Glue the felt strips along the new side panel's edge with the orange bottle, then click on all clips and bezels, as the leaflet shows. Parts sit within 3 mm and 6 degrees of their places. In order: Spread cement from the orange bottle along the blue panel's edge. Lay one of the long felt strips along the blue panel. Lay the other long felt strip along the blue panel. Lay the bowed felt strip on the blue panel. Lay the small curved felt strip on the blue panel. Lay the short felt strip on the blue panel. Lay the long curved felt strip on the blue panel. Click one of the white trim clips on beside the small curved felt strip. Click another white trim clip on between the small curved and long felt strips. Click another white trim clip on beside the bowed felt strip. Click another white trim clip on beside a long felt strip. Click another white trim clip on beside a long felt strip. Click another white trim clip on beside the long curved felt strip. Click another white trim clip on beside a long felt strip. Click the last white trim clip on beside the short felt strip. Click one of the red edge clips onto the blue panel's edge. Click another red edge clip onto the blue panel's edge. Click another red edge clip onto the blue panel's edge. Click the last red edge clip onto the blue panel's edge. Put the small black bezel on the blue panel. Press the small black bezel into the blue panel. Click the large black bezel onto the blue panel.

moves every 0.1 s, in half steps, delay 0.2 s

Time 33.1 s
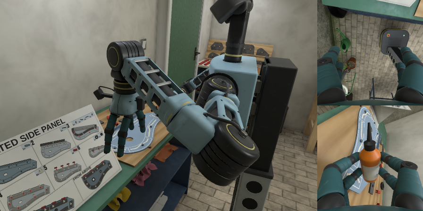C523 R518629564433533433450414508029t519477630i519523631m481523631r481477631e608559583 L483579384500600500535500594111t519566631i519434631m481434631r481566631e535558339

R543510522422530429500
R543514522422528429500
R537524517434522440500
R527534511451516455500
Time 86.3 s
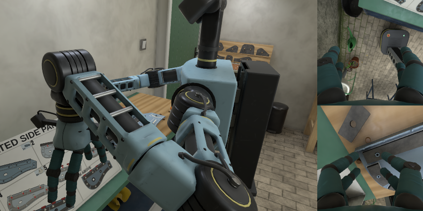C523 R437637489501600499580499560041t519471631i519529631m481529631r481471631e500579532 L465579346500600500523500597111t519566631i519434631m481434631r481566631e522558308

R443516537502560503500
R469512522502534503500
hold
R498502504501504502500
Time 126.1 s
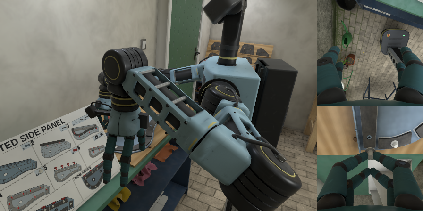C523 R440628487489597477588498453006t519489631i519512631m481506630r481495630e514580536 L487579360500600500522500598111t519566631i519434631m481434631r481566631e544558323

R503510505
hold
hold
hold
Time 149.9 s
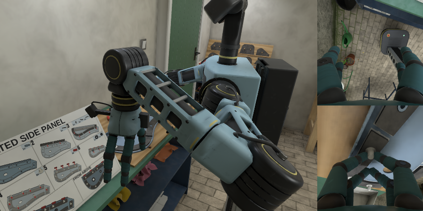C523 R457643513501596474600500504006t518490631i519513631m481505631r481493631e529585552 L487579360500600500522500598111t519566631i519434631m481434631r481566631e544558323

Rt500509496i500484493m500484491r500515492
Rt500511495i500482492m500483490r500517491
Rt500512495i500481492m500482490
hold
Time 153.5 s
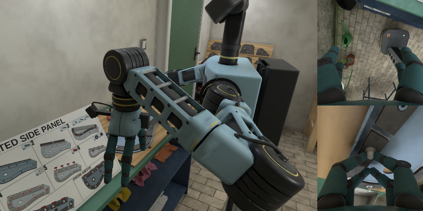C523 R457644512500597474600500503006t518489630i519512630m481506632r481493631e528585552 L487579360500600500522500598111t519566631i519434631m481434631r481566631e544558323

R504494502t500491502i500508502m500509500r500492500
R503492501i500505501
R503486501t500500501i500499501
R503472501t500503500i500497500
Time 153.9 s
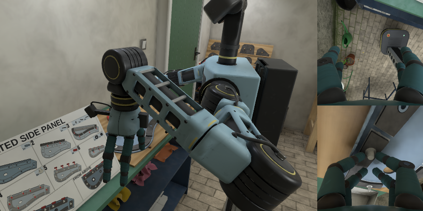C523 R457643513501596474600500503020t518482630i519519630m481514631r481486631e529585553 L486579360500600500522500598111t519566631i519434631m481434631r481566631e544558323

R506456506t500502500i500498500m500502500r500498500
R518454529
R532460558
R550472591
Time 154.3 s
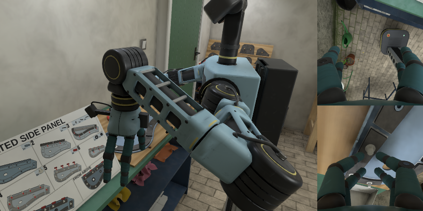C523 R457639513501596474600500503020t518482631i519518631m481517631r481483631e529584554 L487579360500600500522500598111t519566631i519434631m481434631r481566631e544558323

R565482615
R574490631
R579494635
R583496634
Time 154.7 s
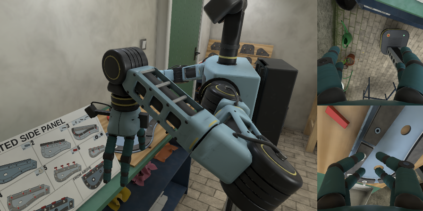C523 R464633526500596474600501503020t518482631i519518631m481518631r481482631e538580562 L487579360500600500522500598111t519566631i519434631m481434631r481566631e544558323

R587496632
R587496625
R588496620
R595498616
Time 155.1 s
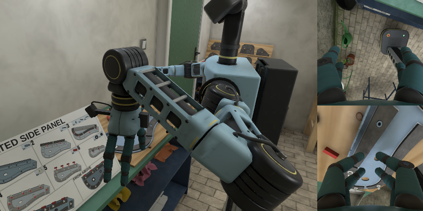C523 R478632550500596473600501503020t518482631i519518631m481518631r481482631e554575571 L487579360500600500522500598111t519566631i519434631m481434631r481566631e544558323

R602498616
R608498614
R612500612
R612500605
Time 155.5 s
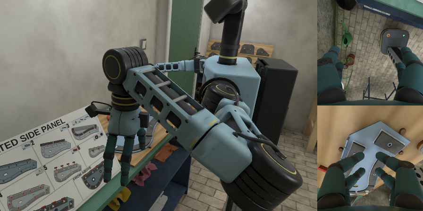C523 R494632571500596473600501503020t518482631i519518631m481518631r481482631e569567575 L487579360500600500522500598111t519566631i519434631m481434631r481566631e544558323

R613500598
R617502593
R621504593
R622506590e535474493
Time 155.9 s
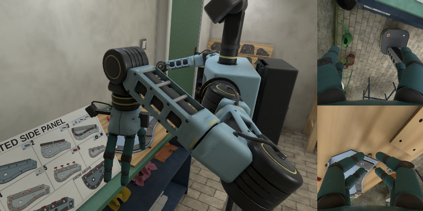C523 R513632590500596473600501503020t518482631i519518631m481518631r481482631e580558575 L487579360500600500522500598111t519566631i519434631m481434631r481566631e544558323

R615506583
R590508565
R565508545
R534506522
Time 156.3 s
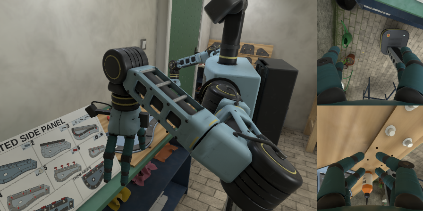C523 R534633606500596473600501503020t518482631i519518631m481518631r481482631e587552573 L487579360500600500522500598111t519566631i519434631m481434631r481566631e544558323

hold
hold
hold
R501512497502500499500
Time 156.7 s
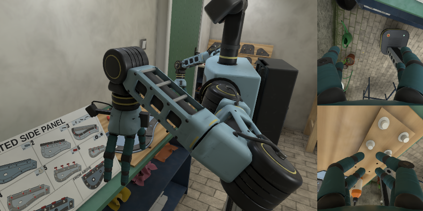C523 R542635612500596473600501503020t518482631i519518631m481518631r481482631e588552573 L487579360500600500522500598111t519566631i519434631m481434631r481566631e544558323

R501526497
R501540497
R501542497502500499500t500505500i500496500m500495500r500505500
R501532497
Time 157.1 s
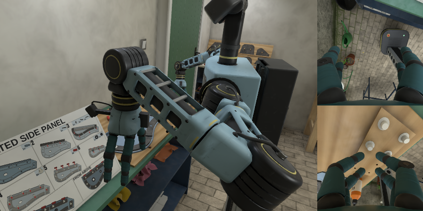C523 R543637612501597474600500503020t518482631i519518631m481518631r481482631e587552573 L487579360500600500522500598111t519566631i519434631m481434631r481566631e544558323

R501518497t500506500i500496500m500495500r500505500
Rt500506500i500496500m500495500r500505500
Rt500506500i500496500m500495500r500505500
R502500499t500500499i500501500m500495500r500505500
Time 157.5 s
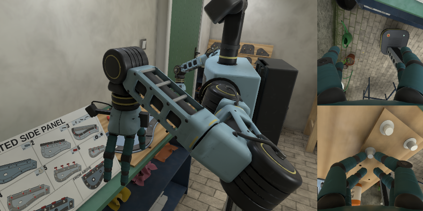C523 R542643612502597474600499503012t518487631i519515631m481514631r481486631e585555574 L487579360500600500522500598111t519566631i519434631m481434631r481566631e544558323

Rt500499499m500495500r500505500
Rm500495500r500505500
Rt500504499i500495498m500497498r500503498
Rt500509497i500487496m500490495r500509495
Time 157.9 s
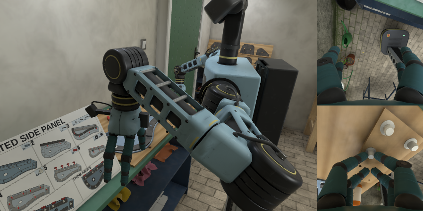C523 R542643612501597475600499503011t518488631i519515631m481508631r481491631e585555574 L487579360500600500522500598111t519566631i519434631m481434631r481566631e544558323

Rt500513495i500481492m500484491r500516491
R502496499t500513494i500480491m500483490r500517490
R502490499m500484491r500516491
R501474497
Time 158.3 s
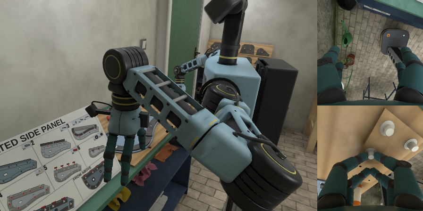C523 R542643612501597474600499503007t518490631i519514631m481506630r481494630e585555574 L487579360500600500522500598111t519566631i519434631m481434631r481566631e544558323

R496456493500498500500
R477452474501490502500t500511495
R455456448501482502500
R429470421503472501500
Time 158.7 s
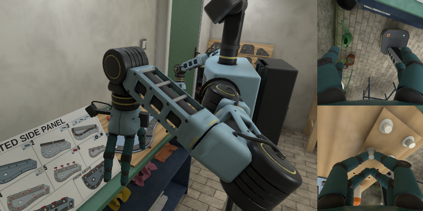C523 R542640612501597475600499504006t518491630i519514631m481505630r481495630e586553574 L487579360500600500522500598111t519566631i519434631m481434631r481566631e544558323

R415480404503464501500
R403488393503458501500
R397492387501456502500
R392494383501456502500
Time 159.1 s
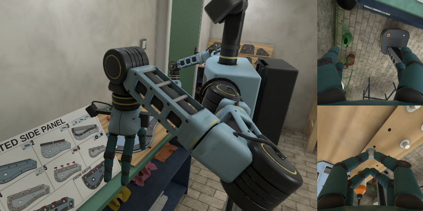C523 R532634600505597477598499518006t518491630i519514631m481505630r481495630e587551573 L487579360500600500522500598111t519566631i519434631m481434631r481566631e544558323

R392496383500456500500
R396496385500458500500
R398496389500458500500
R398498389498458501500
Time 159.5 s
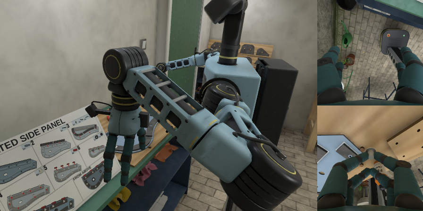C523 R513633580511597480590499544006t518491630i519514631m481505630r481495630e579559575 L487579360500600500522500598111t519566631i519434631m481434631r481566631e544558323

R399500386498458501500
R395502383497458499500e379556465
R395504383499456498500
R397506387499456498500
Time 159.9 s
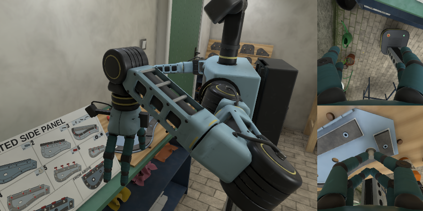C523 R495632561516597483575499566006t518491630i519514631m481505630r481495630e562572573 L487579360500600500522500598111t519566631i519434631m481434631r481566631e544558323

R406508393497460499500
R425508414497468499500
R451510441498478501500
R474508469
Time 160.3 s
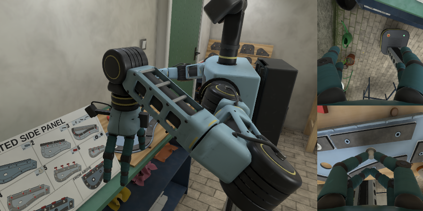C523 R476633541522597487556499583006t518491630i519514631m481505630r481495630e540579564 L487579360500600500522500598111t519566631i519434631m481434631r481566631e544558323

hold
hold
hold
hold
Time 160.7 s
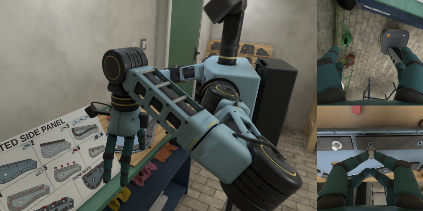C523 R470635533523597489547499588006t518491630i519514631m481505630r481495630e532580558 L487579360500600500522500598111t519566631i519434631m481434631r481566631e544558323

hold
hold
R504498502
R505498504
hold
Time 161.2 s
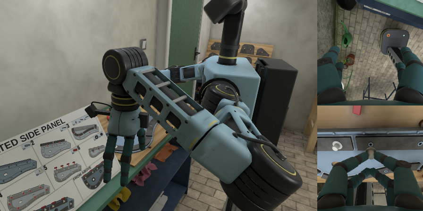C523 R470635533523597488547499588006t518491630i519514631m481505630r481495630e532580558 L487579360500600500522500598111t519566631i519434631m481434631r481566631e544558323

hold
hold
R502510499
R502522499499498498500
R503532498
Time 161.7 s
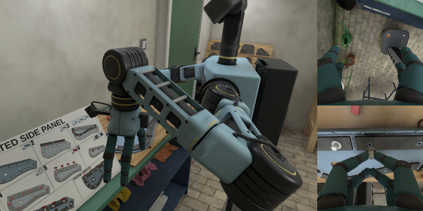C523 R470635533523597488547500588006t518491630i519514631m481505630r481495630e532580558 L487579360500600500522500598111t519566631i519434631m481434631r481566631e544558323

R502534499
R502530499
R502526499
R502522499
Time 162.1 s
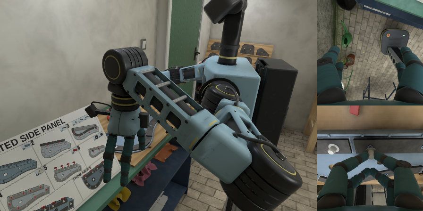C523 R470639533524596488547499588006t518491630i519514631m481505630r481495630e532582557 L487579360500600500522500598111t519566631i519434631m481434631r481566631e544558323

R503520501
R503520501
R503520501
hold
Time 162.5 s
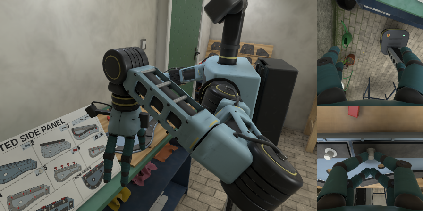C523 R470643533523597488547499588006t518491630i519513631m481505630r481495630e531583556 L487579360500600500522500598111t519566631i519434631m481434631r481566631e544558323

hold
R504516502
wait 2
R504510502t500506498i500490497m500492496r500508496
R504506502t500501500i500501500m500499500r500499500
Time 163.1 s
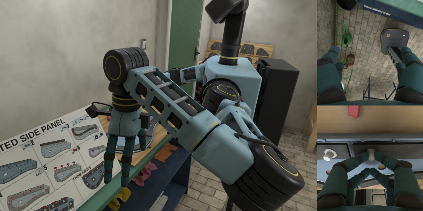C523 R470644533522597489547499588006t518492629i519514630m481505630r481495630e531583556 L487579360500600500522500598111t519566631i519434631m481434631r481566631e544558323

R504502502t500498500i500502500m500502500r500498500
R504498502t500496500i500504500m500504500r500496500
R504496502t500496500i500504500m500504500r500497500
R503494501t500497500
R503486501m500502500
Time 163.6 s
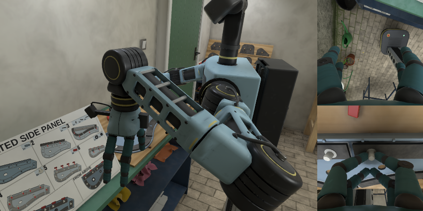C523 R470644533523597489547499589010t518489630i519516630m481507630r481492630e532583556 L486579360500600500522500598111t519566631i519434631m481434631r481566631e544558323

R503474501t500498500i500499500m500506500r500495500
R506460506t500497501i500498501r500494501
R513450518t500496501i500499501m500506501r500494501
R537456550m500504501r500496501
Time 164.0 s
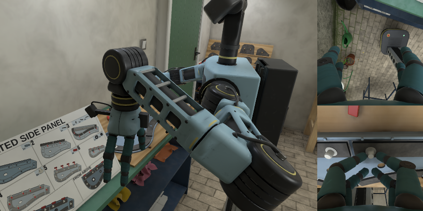C523 R470641533523597488547500588016t518486630i519519630m481511630r481489630e532583557 L487579360500600500522500598111t519566631i519434631m481434631r481566631e544558323

R560468585r500497500
R584482613m500502500
R596488624
R601492626
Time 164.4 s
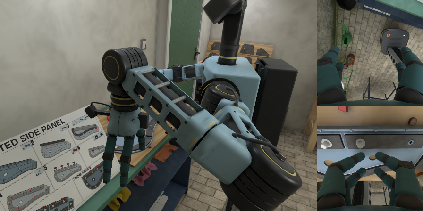C523 R475634540523597488547500588019t518483631i519518631m481517631r481483631e537579562 L486579360500600500522500598111t519566631i519434631m481434631r481566631e544558323

R605494624499500498500
R608496617
R612496612
R619498606
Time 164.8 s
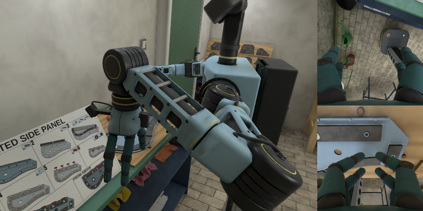C523 R492633562523597488547500588019t518482631i519518631m481518631r481482631e555573572 L487579360500600500522500598111t519566631i519434631m481434631r481566631e544558323

R626498601
R635498596
R640500593
R643500587
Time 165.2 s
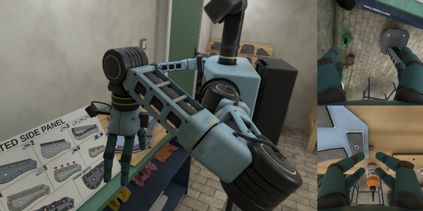C523 R512632581523597487547500588019t518482631i519518631m481518631r481482631e573563575 L487579360500600500522500598111t519566631i519434631m481434631r481566631e544558323

R641502579
R639504573
R635508566e550458479
R610510551e536472483
